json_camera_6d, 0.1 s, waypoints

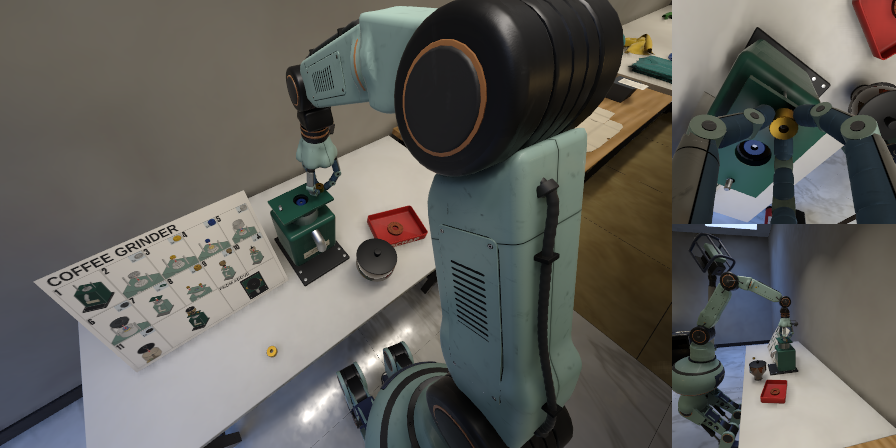R -44 -101 646, 0 60 80, 66 61 -45, 20, tips 0 -18 147, 16 9 146, -16 9 147. Base. Head -22 53. Camera 1453, 0 -60 -80
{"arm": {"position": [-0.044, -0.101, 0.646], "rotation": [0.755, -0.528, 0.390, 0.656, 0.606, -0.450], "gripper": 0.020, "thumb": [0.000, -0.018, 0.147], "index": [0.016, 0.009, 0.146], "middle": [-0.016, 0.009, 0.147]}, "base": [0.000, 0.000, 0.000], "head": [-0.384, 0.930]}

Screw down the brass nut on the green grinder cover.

{"arm": {"position": [-0.044, -0.100, 0.646], "rotation": [0.638, -0.621, 0.455, 0.770, 0.511, -0.383], "gripper": 0.026, "thumb": [0.000, -0.022, 0.146], "index": [0.019, 0.012, 0.146], "middle": [-0.020, 0.011, 0.146]}, "base": [0.000, -0.001, 0.000], "head": [-0.378, 0.930]}
